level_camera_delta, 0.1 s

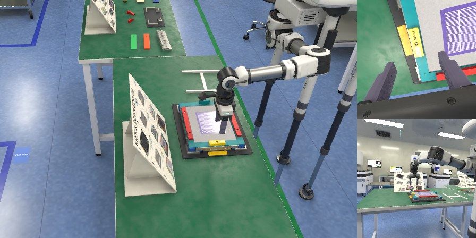R 211 964 1091, 0 100 0, -14 0 99, 66. Base. Camera 1905, 3 65 76, 100 -5 0

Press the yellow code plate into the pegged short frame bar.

R500473500500500500505 B500500500
